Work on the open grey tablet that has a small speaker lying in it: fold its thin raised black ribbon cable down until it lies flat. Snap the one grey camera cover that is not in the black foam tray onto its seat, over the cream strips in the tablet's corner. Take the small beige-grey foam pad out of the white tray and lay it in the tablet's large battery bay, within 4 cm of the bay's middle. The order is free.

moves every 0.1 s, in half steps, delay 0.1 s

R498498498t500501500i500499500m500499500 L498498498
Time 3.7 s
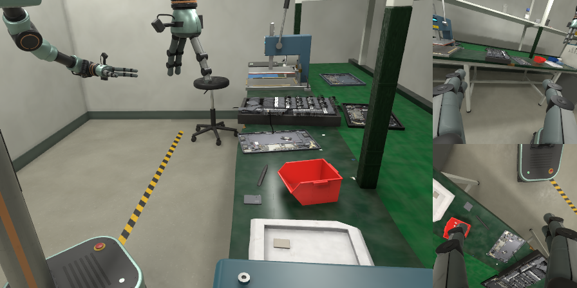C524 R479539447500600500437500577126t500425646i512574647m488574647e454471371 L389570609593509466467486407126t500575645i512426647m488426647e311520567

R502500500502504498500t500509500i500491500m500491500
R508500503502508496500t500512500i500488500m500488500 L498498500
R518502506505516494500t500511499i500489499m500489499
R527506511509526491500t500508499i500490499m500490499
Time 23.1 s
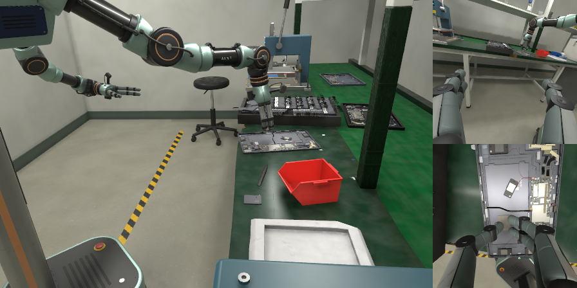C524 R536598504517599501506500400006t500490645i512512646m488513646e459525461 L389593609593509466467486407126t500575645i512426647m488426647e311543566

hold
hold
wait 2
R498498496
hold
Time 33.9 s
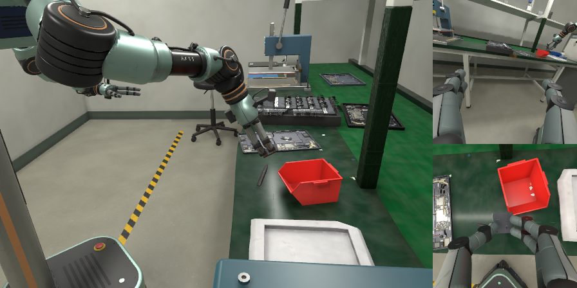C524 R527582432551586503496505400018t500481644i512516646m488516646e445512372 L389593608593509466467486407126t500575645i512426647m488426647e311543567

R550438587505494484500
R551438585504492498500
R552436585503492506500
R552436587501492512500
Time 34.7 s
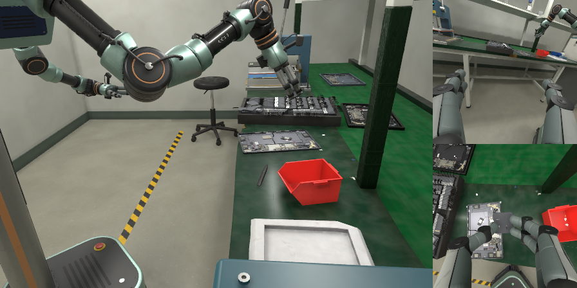C524 R549556469545589509504508400018t500481644i512516646m488516646e458534418 L389593609593510466467486407126t500575645i512426647m488426647e311543567

R538448566490498521500
R528460549490500517500
R517470532493500511500
R507484513
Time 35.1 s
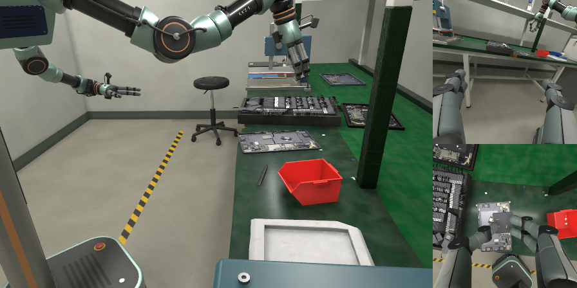C524 R556547481532595503505501400018t500481644i512516646m488516646e469519445 L389593609593509466467486407126t500575645i512426647m488426647e311543566

R504492502500500500500
hold
hold
hold
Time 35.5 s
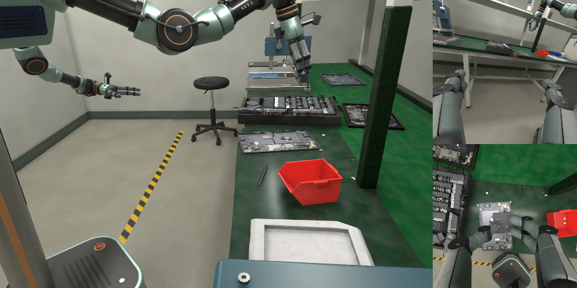C524 R557546483531595502505500400018t500481644i512516646m488516646e471515448 L389593609593509466467486407126t500575645i512426647m488426647e311543566

hold
R498500498 L498500498
R498508498e502506502 L498508498e504510500
R498522498e502520502 L500520498e502524500
R498536498e502534502 L500534498e502538500
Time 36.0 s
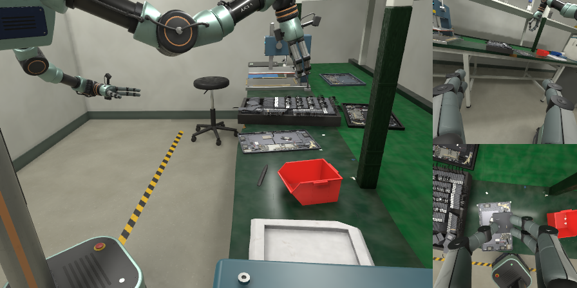C524 R557548483531595502505501400018t500481644i512516646m488516646e471516448 L388594608593509466467486407126t500575645i512426647m488426647e311543567

R498544498e500540502 L500544498e508544503
R498550498e500542502 L498550500e516542505
R498546498e500542502 L498546500e512542505
R498542500e500540502 L500544498e508542503
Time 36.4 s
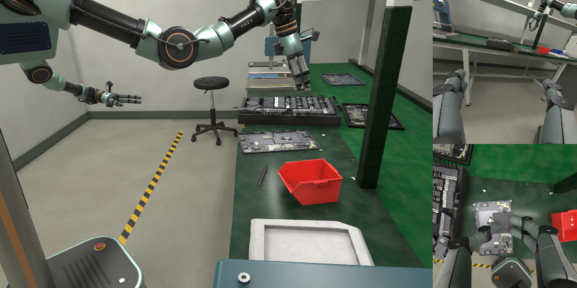C524 R557558483531595502505500400018t500481644i512516646m488516646e470525448 L388604609593509466467486407126t500575645i512426647m488426647e312552567

R498538500e502538504 L500540498e502542500
R498538498e502538504 L498538498e502542500
R498540498e502538502 L498540498e502542500
R498540498e502540502 L498540498e504542502
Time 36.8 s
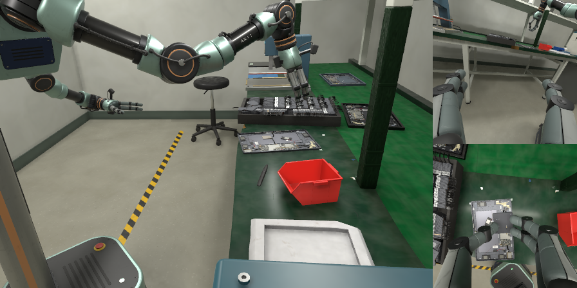C524 R557567483531595502505500400018t500481644i512516646m488516646e470533448 L389613608593509466467486407126t500575645i512426647m488426647e313561567

R498540498e502540502 L500540498e504542502
R498538498e502538502 L500538500e502542502
R498540498e502538502 L500538500e502542502
R498540498e502538504 L498538500e500542500
